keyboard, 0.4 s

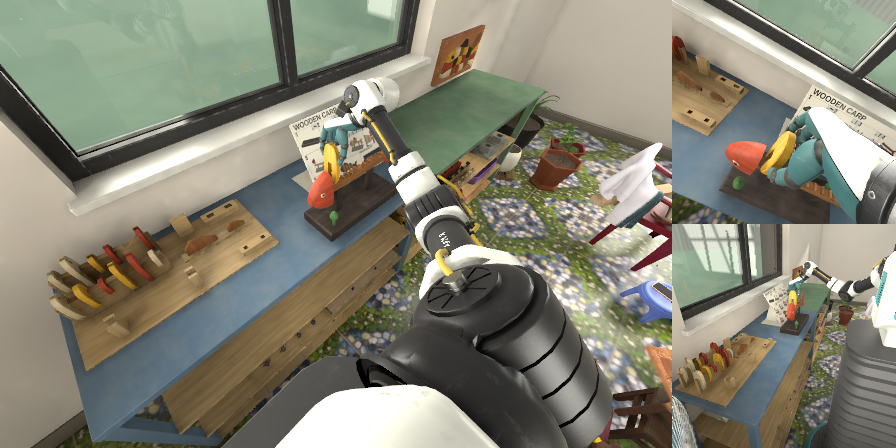R -13 458 659, -17 97 -16, -69 0 72, 35, tips 15 11 124, 15 78 126, 6 45 63, -10 42 56, -22 41 51. Base. Head -43 49. Camera 740, 0 76 65, 100 0 0

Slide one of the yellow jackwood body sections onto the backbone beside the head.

> a2 f34 s2 i3 l3 x15
